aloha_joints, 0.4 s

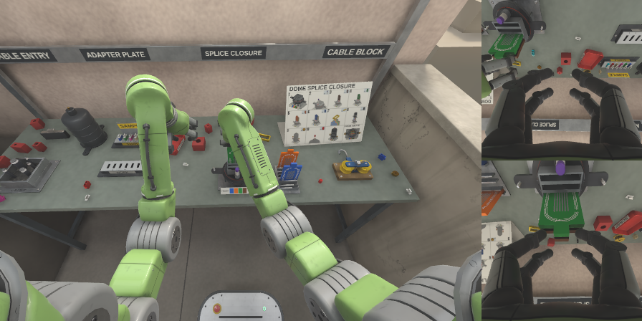R joints -26 17 37 69 27 -117 -31, 644 16 1036, 50 1 -86, -3 100 0, 44, tips 18 -31 146, 18 29 146, -18 24 146, -18 -23 146. L joints -2 1 59 84 62 -152 -26, 584 189 1132, 50 0 -87, 0 100 0, 29, tips 18 23 147, 18 -22 146, -18 -22 146, -18 22 146. Torso joints 759. Base. Head 0 52. Camera 109 1 1598, 61 0 -79, 0 -100 0
[-0.027, 0.023, 1.033, 1.462, 1.085, -2.647, -0.451, 0.23, 0.018, 0.023, 0.147, 0.018, -0.022, 0.146, -0.018, -0.022, 0.146, -0.018, 0.022, 0.146, -0.449, 0.304, 0.649, 1.205, 0.479, -2.048, -0.533, 0.35, 0.018, -0.031, 0.146, 0.018, 0.029, 0.146, -0.018, 0.024, 0.146, -0.018, -0.023, 0.146, 0.759, 0.000, 0.000, 0.000, -0.001, 0.909]

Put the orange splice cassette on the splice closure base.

[-0.027, 0.023, 1.033, 1.461, 1.084, -2.647, -0.451, 0.23, 0.018, 0.023, 0.147, 0.018, -0.023, 0.147, -0.018, -0.022, 0.147, -0.018, 0.022, 0.147, -0.423, 0.312, 0.705, 1.202, 0.539, -2.132, -0.519, 0.31, 0.018, -0.028, 0.146, 0.018, 0.028, 0.146, -0.018, 0.026, 0.146, -0.018, -0.027, 0.146, 0.759, 0.000, 0.000, 0.000, 0.000, 0.909]
